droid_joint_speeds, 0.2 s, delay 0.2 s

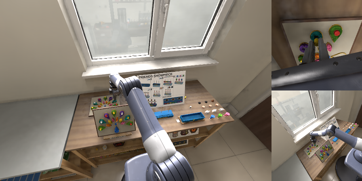R joints -17 75 36 9 68 89, 672 217 60, -4 14 -99, -97 -26 0, 11. Torso joints 497. Base. Camera 22 140 785, 69 -12 -71, -17 -98 0

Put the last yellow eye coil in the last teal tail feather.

[0.00, 0.04, 0.00, 0.00, -0.03, -0.01, 0.98, 0.000, 0.000, 0.000, 0.00]
